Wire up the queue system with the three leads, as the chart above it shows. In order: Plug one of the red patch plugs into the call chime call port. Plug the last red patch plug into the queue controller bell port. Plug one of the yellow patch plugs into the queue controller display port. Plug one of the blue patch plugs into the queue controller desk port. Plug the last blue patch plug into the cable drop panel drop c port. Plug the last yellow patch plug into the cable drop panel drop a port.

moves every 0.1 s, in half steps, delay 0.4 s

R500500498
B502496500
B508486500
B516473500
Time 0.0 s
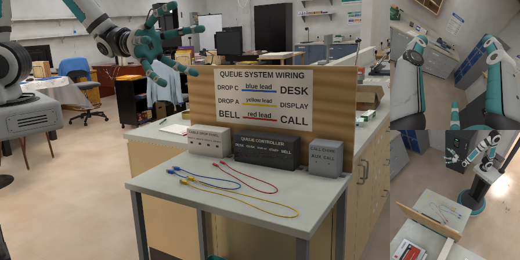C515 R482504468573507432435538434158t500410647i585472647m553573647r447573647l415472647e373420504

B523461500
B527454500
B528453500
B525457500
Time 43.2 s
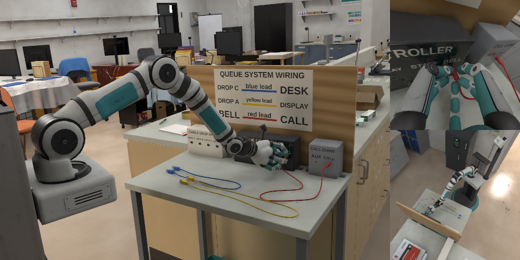C515 R572628598582544537509555417020t500480647i520494647m510515643r490514641l481494647e464525535

R500498498i499500499l506502499
R500494498r499500500l505502500
Rt500508496i488504493m494491496r506491496l510503494
R502492502t500516491i476507485m487482488r513482489l520506485
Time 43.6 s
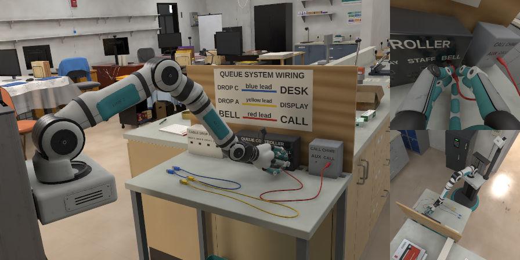C515 R573630597581540542513558419030t500481647i514496647m514520646r485521646l488496647e466527533

R505492506t500515491i476508484m487482487r513482488l521506483
R507494507t500512493i474506482m490486489r510485489l525504481
R509496509t500514491i472507479m489484487r509486489l527505479
R511498513t500515490i469507476m487482485r511484487l530506476
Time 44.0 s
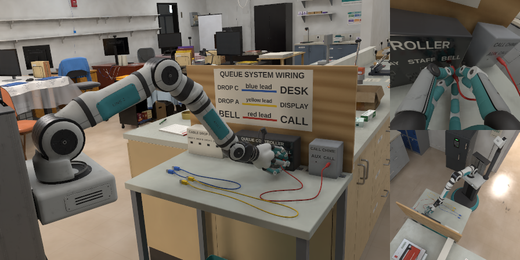C515 R573629597581540542513558420023t500484645i513496647m512517645r487518645l490498647e466527533

R513498515t500517489i467507473m486479483r512482485l532506473
R515498515t500516489
R515498515m486479482
Rr512481484l532503474
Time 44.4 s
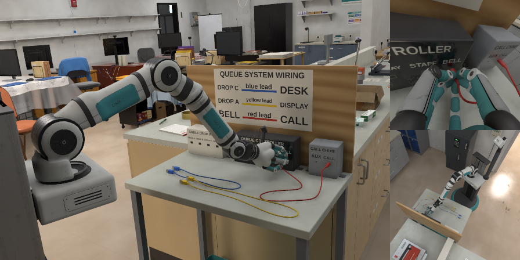C515 R573628599581540542513558420009t500491642i511501645m508512642r493511641l490501645e466528534

R509500505
R508502499
R506504495
R506504495
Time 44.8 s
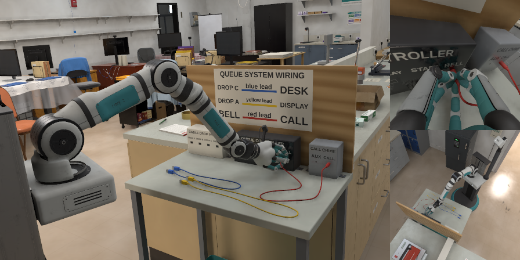C515 R574628600581540542513558420008t500492641i511502645m508512642r493512641l490502644e466529534

hold
hold
R504502496
R503502492i468507474l532505474
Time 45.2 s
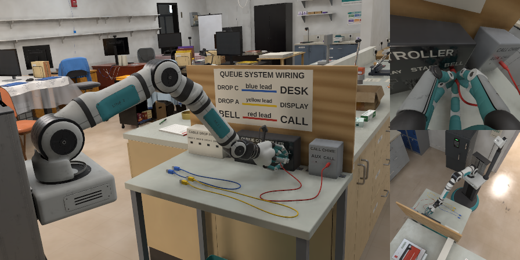C515 R574628600581540543514558420008t500492642i511501645m508511642r493511641l490502644e466528534

Rt500507494i477504483m490487489r508488491l522502484
Rt500493501i498497496m499500499r499500500l501497496
Rt500483504i513492501m507510504r492510505l486492501
R501502494t500481505i516491502m508512505r491512506l483491502
Rt500483505i517492503m508512505r491513506l483491503
Rt500493502i508496502m504505502r496505502l491495502
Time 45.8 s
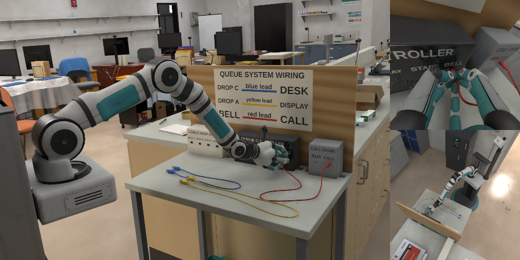C515 R574628600581540543514558420008t500492642i511501645m509511642r493511641l490502644e466528534

Rt500497501l498498501
Ri499501500l501501500
R498496498t500498501
R496496496r501500500
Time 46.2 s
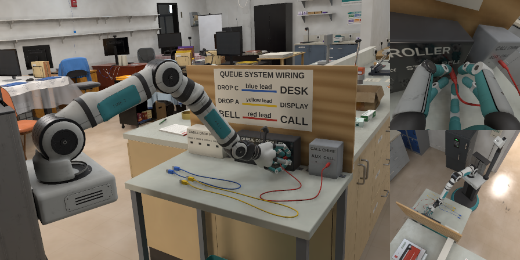C515 R574629598581540542513558420038t500474646i526491646m516522647r484522647l474492646e467528533

R489494493m499500500l501500500
R483490488t500498501
R474482482t500501500
R468476477
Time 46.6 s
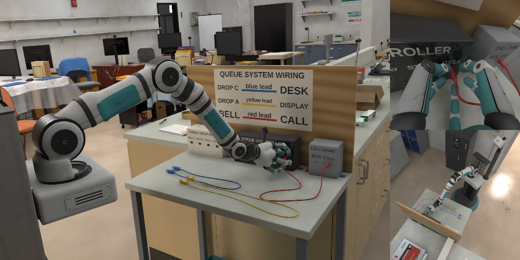C515 R574629598581540542513558420039t500473646i526492647m517522647r484522647l473492646e466528533

R463470473
R463466471
R463458473
R463452473
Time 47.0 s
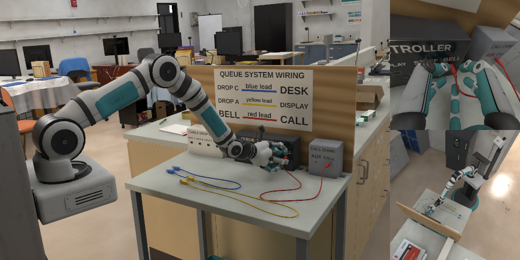C515 R569625595581540542513558420039t500472647i526492646m516522647r484522647l474491646e464521532

R470452479
R481458486
R491476493
hold
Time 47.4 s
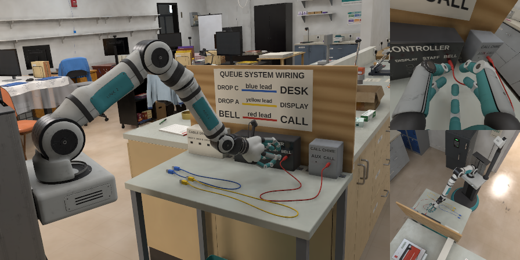C515 R560617590581540542513558420039t500473647i526492646m516522647r484522647l474491646e459510529

hold
hold
hold
B498506500
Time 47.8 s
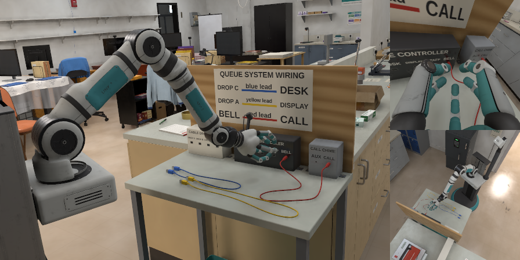C515 R558612588581540542513558420039t500473647i526492646m516522647r484522647l474491646e456505527

B494516500
B490527500
B487537500
B485544500
B484547500
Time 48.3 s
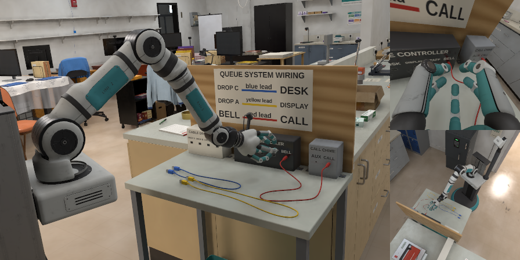C515 R558612588581540542513558420039t500473647i526492646m516522647r484522647l474491646e455505527

B483548500
B484546500
B485542500
B488535500
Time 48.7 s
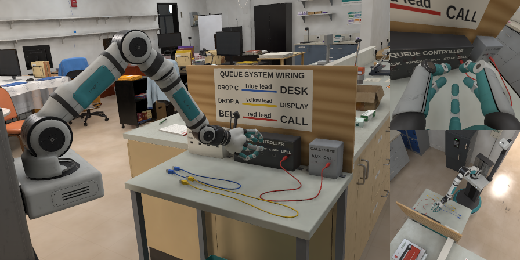C515 R542611600581540542513558420039t500473647i526492646m516522647r484522647l474491646e438505540

R502498496 B491525500
B495514500
hold
hold
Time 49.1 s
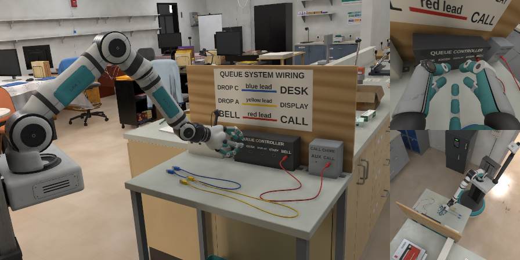C515 R527611611581540542513558420039t500473647i526492646m516522647r484522647l474491646e425505549

hold
hold
hold
hold
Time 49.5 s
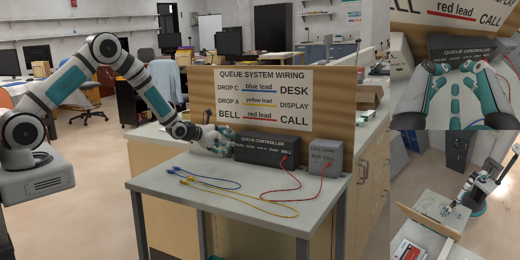C515 R521611615581540542513558420039t500473647i526492646m516522647r484522647l474491646e419505554

hold
hold
R483486488500500502500
R464476477496498504500
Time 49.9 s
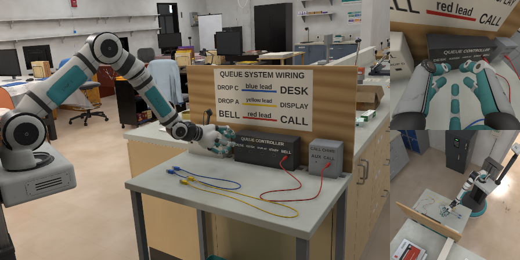C515 R521611615581540542513558420039t500473647i526492646m516522647r484522647l474491646e419505554

R453476472487496507500
R453488470479494514500
R457496472474490518500
R464500475472486519500
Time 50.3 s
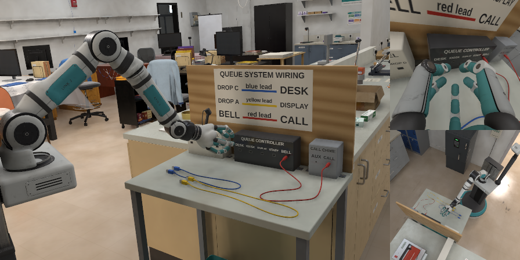C515 R519610614581541542513558419039t500473647i526492646m516522647r484522647l474491646e418503553

R468500479472484521500
R472500480474484520500
R474500480476482520500
R478502482478482522500
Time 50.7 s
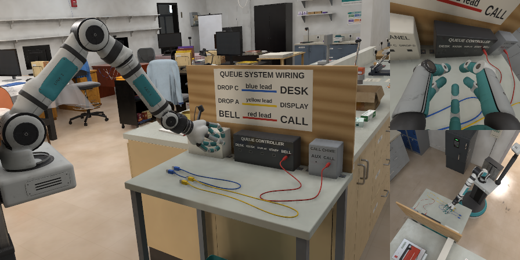C515 R509608608573556539513545412039t500473647i526492646m516522647r484522647l474491646e411494549

R482502484482484520500
R485500487487484515500
R487500491491486515500
R485502489491482517500
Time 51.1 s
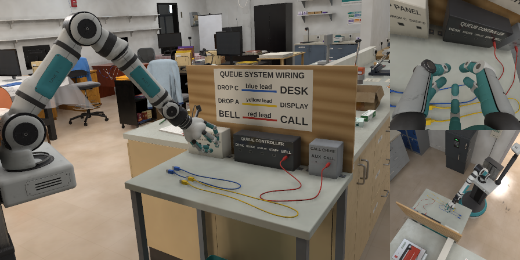C515 R502609604559573535519529406039t500473647i526492646m516522647r484522647l474491646e407489545

R483504486490478519500
R480504484490476523500
R480506484490474525500
R480506484494472525500
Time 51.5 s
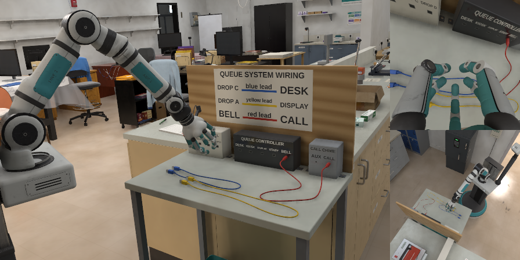C515 R498610602543584533529523407039t500473647i526492646m516522647r484522647l474491646e407488542

R480508484496472526500
R480508484498472526500
R482508484502472524500
R482510484506472524500
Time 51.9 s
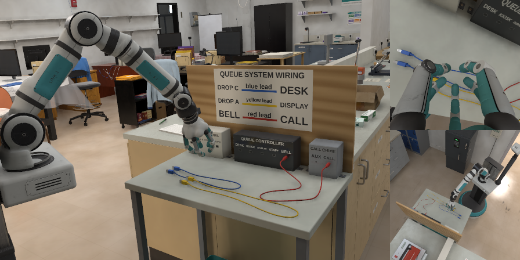C515 R494612599523591533541522411039t500473647i526492646m516522647r484522647l474491646e410489541

R480512484508472525500
R480514484508474525500
R478514484510474525500
R478518484512474525500
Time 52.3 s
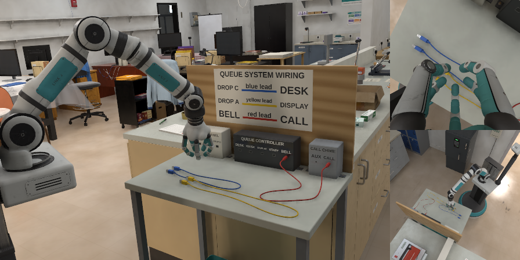C515 R489614596499593536554531422039t500473647i526492646m516522647r484522647l474491646e415493540

R476522482514476525500
R476526482514482523500
R476532482512486519500
R479536486507490515500
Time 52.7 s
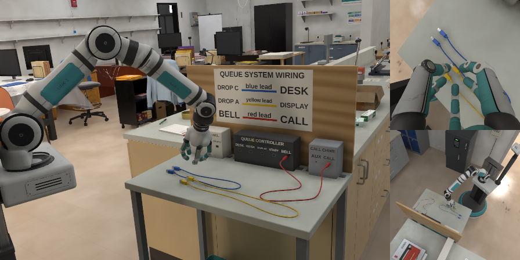C515 R484617593473588539561547437039t500473647i526492646m516522647r484522647l474491646e423500539

R487534491501496510500
R491524495499500506500
hold
R498500498
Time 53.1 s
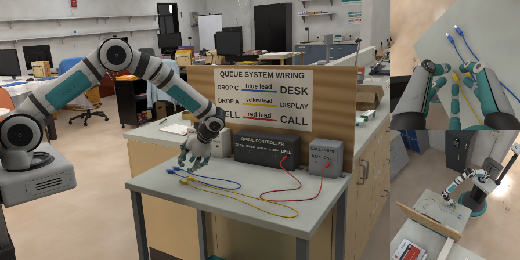C515 R478625589453578542560563451039t500473647i526492646m516522647r484522647l474491646e432512538

hold
hold
hold
hold
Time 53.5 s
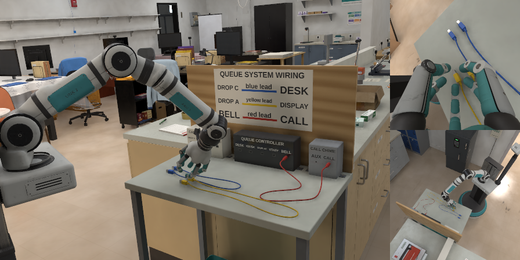C515 R477628589451577542558564450039t500473647i526492646m516522647r484522647l474491646e434514538

hold
R498498500
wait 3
R493512493
R489528487500498500500
R491536489
R493534493500498500500
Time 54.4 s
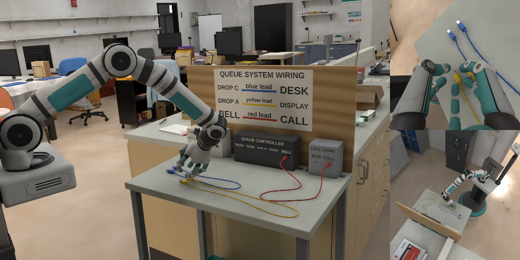C515 R477628589451577542558564450039t500473647i526492646m516522647r484522647l474491646e434514538

R495528494
R498520496t500502500i498500500m499498500r501498500l501501500
R498514498t500506500i495501500m497496500r503495500l505502500
R496512500t500509500i492502500m495495501r505495501l508503500
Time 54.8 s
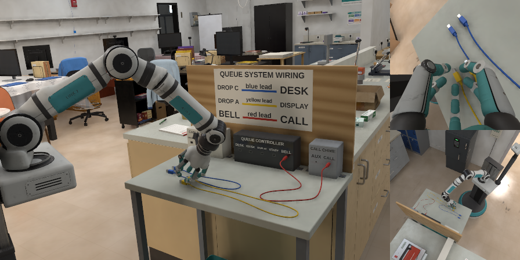C515 R475633588451577541558564451039t500473647i526492646m516522647r484522647l474491646e435516538

R496512500t500511500i490503500m494494501r506494501l510503500
R496510500t500509500i489504500m494494501r506494501l511503500
R496510500i495502500m499501501r501501501l505502500
Rt500504500i494502500m501505501r499505501l505502500
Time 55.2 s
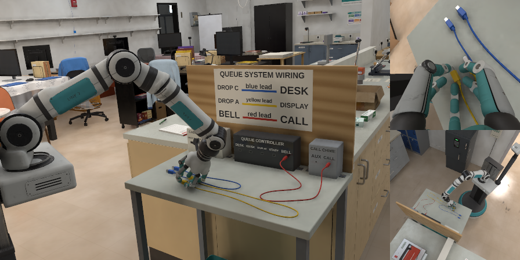C515 R475638587451577541559564451032t500475647i525492647m515518646r485518646l475492647e436519538

R494506501t500504498i495502497m496500499r504500499l505502497
Rt500506497i492503495m494496498r507496498l508503495
Ri492503495l508503495
Rt500506497m494496497r507496497
